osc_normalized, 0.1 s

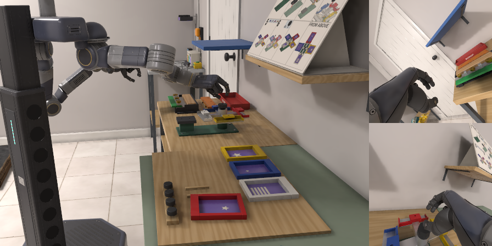R 515 -493 161, 55 -34 -76, 17 -85 50, 27, tips 15 26 125, 23 68 126, 6 68 125, -10 40 66, -22 39 59. L 562 117 162, 63 -11 -77, -72 30 -63, 27, tips 15 -26 124, 24 -68 125, 6 -68 125, -10 -40 66, -22 -39 60. Base. Camera -716 -1370 517, 71 63 -31, 66 -75 -2

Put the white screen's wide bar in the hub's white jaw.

[0.001, 0.003, 0.001, 0.000, 0.000, 0.000, 0.44, 0.000, 0.000, 0.000, 0.000, 0.000, 0.000, 0.000, 0.000, 0.000, 0.000, 0.000, 0.000, 0.000, 0.000, 0.000, 0.002, 0.002, -0.001, 0.000, 0.000, 0.000, 0.44, 0.000, 0.000, 0.000, 0.000, 0.000, 0.000, 0.000, 0.000, 0.000, 0.000, 0.000, 0.000, 0.000, 0.000, 0.000, -0.002, -0.003, -0.003]
